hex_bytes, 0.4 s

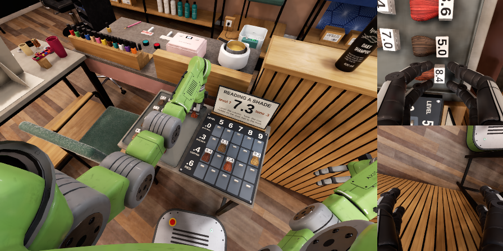R 553 610 156, 0 100 0, -98 0 18, 126, tips 18 -74 147, 18 74 147, -18 74 147, -18 -74 147. L 41 661 544, 0 100 0, 35 0 94, 23, tips 19 19 147, 18 -20 147, -18 -20 147, -18 19 146. Base. Head 10 56. Camera 684, 0 83 55, 100 0 0

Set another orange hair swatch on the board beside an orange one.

800800800800800800000800800800800800800800800800800800800800800800800800800E898007BF8008008547FB8008487FB8007C37FB800800800800800
